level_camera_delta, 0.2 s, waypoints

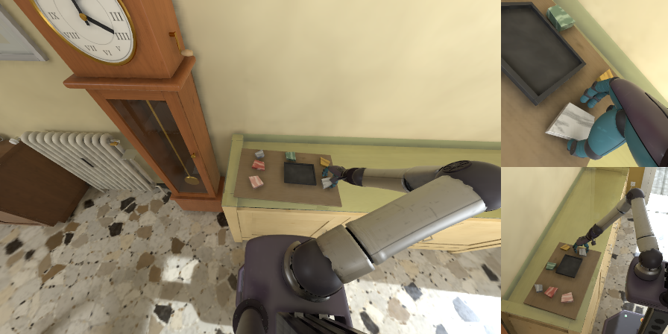R 425 789 471, -1 100 0, -18 0 98, 62, tips 15 8 124, 24 86 125, 6 86 125, -10 40 66, -22 39 59. Base. Camera 820, 0 82 58, 100 0 0

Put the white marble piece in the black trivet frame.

R499500496500500500498t500502500i500500500m500500500r500500500l500500500 B500500500
